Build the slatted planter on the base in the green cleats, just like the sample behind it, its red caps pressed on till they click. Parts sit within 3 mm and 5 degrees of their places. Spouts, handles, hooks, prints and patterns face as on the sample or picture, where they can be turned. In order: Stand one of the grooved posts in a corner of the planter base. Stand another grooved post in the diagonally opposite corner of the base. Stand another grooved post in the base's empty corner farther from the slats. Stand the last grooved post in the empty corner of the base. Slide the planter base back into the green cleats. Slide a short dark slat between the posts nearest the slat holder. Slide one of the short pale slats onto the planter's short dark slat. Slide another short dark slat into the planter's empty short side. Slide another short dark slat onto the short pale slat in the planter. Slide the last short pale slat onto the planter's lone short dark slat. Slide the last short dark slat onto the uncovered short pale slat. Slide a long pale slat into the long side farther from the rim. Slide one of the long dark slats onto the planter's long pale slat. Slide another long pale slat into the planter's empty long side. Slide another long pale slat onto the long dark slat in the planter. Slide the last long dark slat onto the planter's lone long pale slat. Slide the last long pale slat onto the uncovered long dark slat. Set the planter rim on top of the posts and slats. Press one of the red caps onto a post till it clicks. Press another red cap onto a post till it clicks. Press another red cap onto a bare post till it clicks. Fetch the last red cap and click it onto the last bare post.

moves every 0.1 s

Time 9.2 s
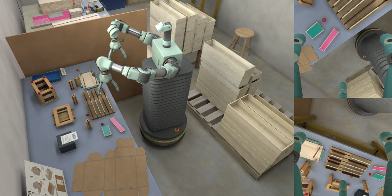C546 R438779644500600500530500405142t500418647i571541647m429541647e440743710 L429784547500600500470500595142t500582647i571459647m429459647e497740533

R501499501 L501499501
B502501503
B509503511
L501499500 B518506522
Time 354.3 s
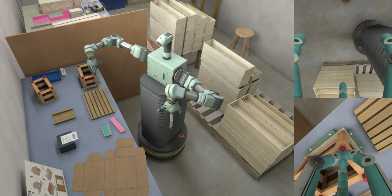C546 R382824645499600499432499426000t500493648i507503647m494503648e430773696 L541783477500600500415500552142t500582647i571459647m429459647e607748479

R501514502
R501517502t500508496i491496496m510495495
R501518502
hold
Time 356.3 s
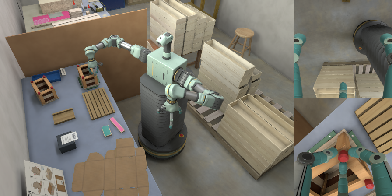C546 R382828645500600500432500426023t500481646i517510647m483510647e430773696 L541783477500600500414500552142t500582647i571459647m429459647e607748479

hold
Rt500505497i492496496m508496496
Rt500508495i487493493m512493493
Rt500506497i490495495m509495495
Rt500507497i489494494m510494495
R501497501t500509496i486492492m513493493
R501496500t500510496m514493493
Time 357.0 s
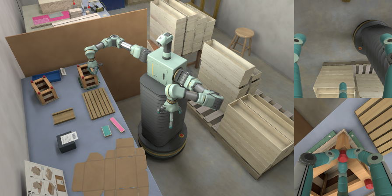C546 R382828645500600500432500426016t500484645i514507646m486507645e430773696 L540783477500600500414500552142t500582647i571459647m429459647e607748479

hold
Rm513493493
R501497500t500509496i487493493
Rt500508496m512494494
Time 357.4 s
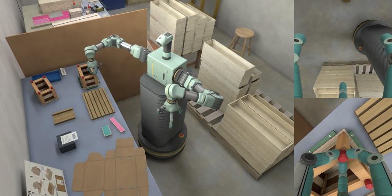C546 R382828645500600500432500426015t500484646i514507646m487507646e430773696 L540783477500600500414500552142t500582647i571459647m429459647e607748479

Rt500507496i488494494m511494494
Ri489494494m510494494
Rt500507497m510495495
Rm511494494
R502497500t500508496i488494493
Ri488494494
hold
R501497500
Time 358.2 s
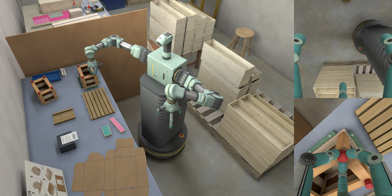C546 R382828645500600500432500426015t500484645i514507646m486507646e430773696 L540783477500600500414500552142t500582647i571459647m429459647e607748479

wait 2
Rt500491500i509505499m491505499
Rt500486499i508505498m492505498
Rt500484499i508505498m492505498
Rt500494501i508505501m493504501
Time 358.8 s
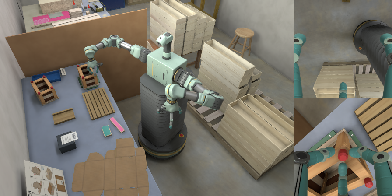C546 R382827645500600500432500426034t500472645i520511644m480511644e430773696 L541783477500600500414500552142t500582647i571459647m429459647e607748479

Rt500503501i503502502m498502502
Rt500506502i500500503m500500503
hold
Ri498499501
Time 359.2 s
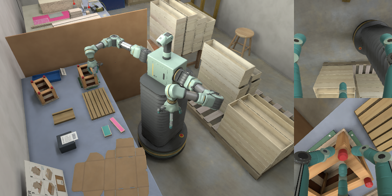C546 R382827645500600500432500426036t500475646i523513647m477513646e430773696 L541783477500600500414500552142t500582647i571459647m429459647e607748479

Rm501500500
Rm501500500
Ri499500500
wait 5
R501499500
hold
hold
hold
R501489501
R501478501500498500500
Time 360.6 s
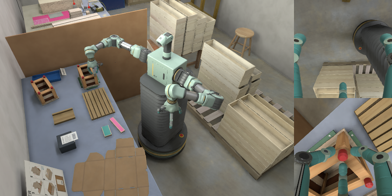C546 R382827645500600500432500426034t500475647i521512647m479512647e430773696 L541783477500600500414500552142t500582647i571459647m429459647e607748479

R501469504500491500500
R501468508500484500500
R500472517500478500500
R499477524500476500500
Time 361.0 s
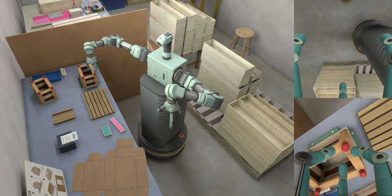C546 R382817647500600500444500417034t500475647i521512647m479512647e430772697 L541783477500600500414500552142t500582647i571459647m429459647e607748479

R498482532500476500500
R497485535500476500500
R497486537501476501500
R497487538501475501500
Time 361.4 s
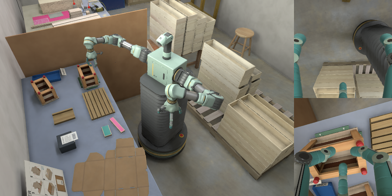C546 R381812657500600499466499406034t500475647i521512647m479512647e434774700 L541783477500600500414500552142t500582647i571459647m429459647e607748479

R497487537501475500500
R497487536500476500500
R498489529500481500500
R499491522500486500500
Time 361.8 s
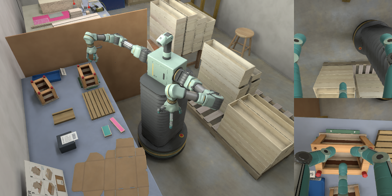C546 R379808671500600499497499400034t500475647i521512647m479512647e437774704 L541783477500600500414500552142t500582647i571459647m429459647e607748479

R500495512501492500500
R501497505
hold
hold
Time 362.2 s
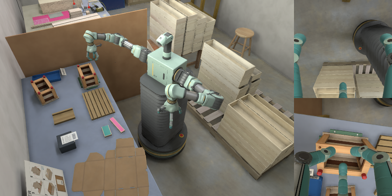C546 R379807674500600500504500400034t500475647i521512647m479512647e437774704 L540783477500600500414500552142t500582647i571459647m429459647e607748479

hold
B503501505
B508502515
B514504528
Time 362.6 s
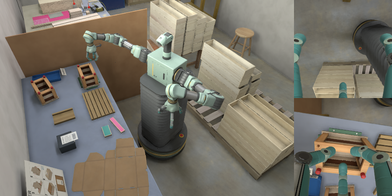C546 R379807673500600500505500400034t500475647i521512647m479512647e435774701 L541783477500600500414500551142t500582647i571459647m429459647e608748479

B520506539
B526508549
B531509559
B535511568
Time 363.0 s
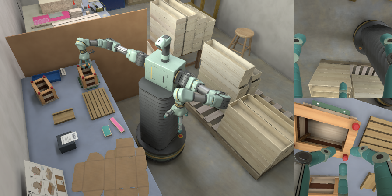C546 R366807640500600500518500402034t500475647i521512647m479512647e419774677 L554783468500600500408500539142t500582647i571459647m429459647e619748479

B539513575
B542514580
B543515584
B544515586
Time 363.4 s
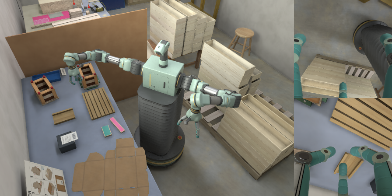C546 R357807592500600500536500407034t500475647i521512647m479512647e400774633 L573783458500600500402500521142t500582647i571459647m429459647e638748483

B545516587
B544515586
B543515584
B541513579
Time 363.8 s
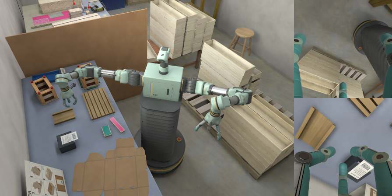C546 R360807523500600500560500420034t500475647i521512647m479512647e390774581 L604783452500600500400500495142t500582647i571459647m429459647e658748491

B538513573
B534511566
B529510558
B524507548
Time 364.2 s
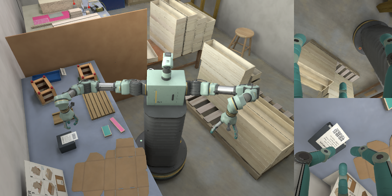C546 R372807476500600500574500432034t500475647i521512647m479512647e392774539 L626783452500600500403500476142t500582647i571459647m429459647e671748501

B519506537
B514503525
B507502513
hold
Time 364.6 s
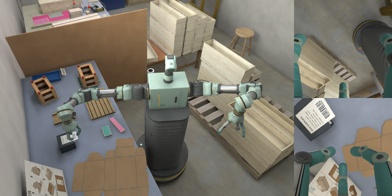C546 R380807458500600500579501438034t500475647i521512647m479512647e395774522 L635783453499600500405500468142t500582647i571459647m429459647e676748506

hold
hold
hold
hold
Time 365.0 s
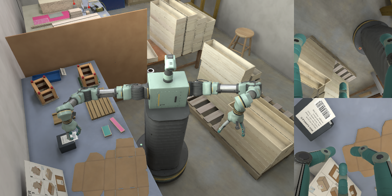C546 R380807459500600500579500438034t500475647i521512647m479512647e395774522 L634783454500600500405500468142t500582647i571459647m429459647e676748505

R509494500498496500500
R517488502495492499500
R528481503491488498500e499500513 Le500501499
R534477502489485498500e499499513
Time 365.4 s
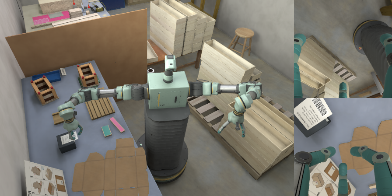C546 R383805458500600497582498443034t500475647i521512647m479512647e395775524 L634783453500600500405500468142t500582647i571459647m429459647e676748505

R539475502488483497500e499499513
R540474501487482497500e499501511 L501499501
R540475501487482497500e499502509
R539475501487482497500
